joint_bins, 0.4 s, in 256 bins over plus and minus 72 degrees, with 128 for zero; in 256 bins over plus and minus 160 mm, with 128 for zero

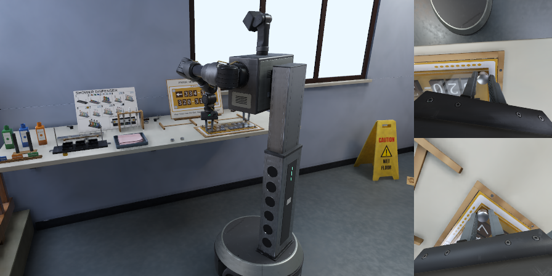R joints 86 60 -114 115 -66 -13 30, 404 -399 37, 0 0 -100, -92 -40 0, 25. L joints 93 -10 -124 91 -55 2 -32, 444 -28 36, 0 0 -100, 68 74 0, 25. Torso joints 803. Base. Camera -792 1357 646, 63 -70 -34, -74 -67 -1

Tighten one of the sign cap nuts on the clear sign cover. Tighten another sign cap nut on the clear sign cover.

123 128 132 126 128 126 205 34 125 128 127 126 128 126 49 34 136 128 128 128
